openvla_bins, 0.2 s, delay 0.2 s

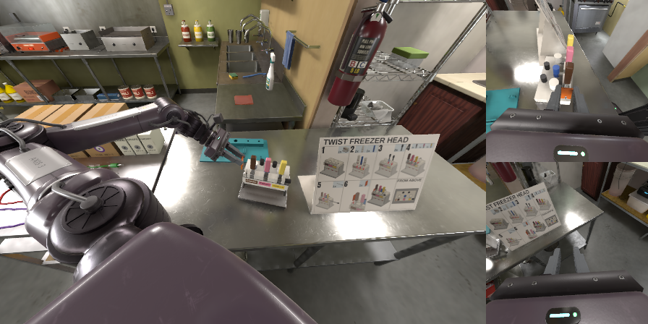R 585 222 113, 33 -6 94, 90 33 -30, 24. L -10 -11 586, 80 53 28, -23 71 -67, 22. Base. Head 41 47. Camera 640, 0 -68 -73

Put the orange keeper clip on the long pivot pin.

128 128 128 128 128 128 56 129 129 128 128 128 128 0 128 128 128 128 128
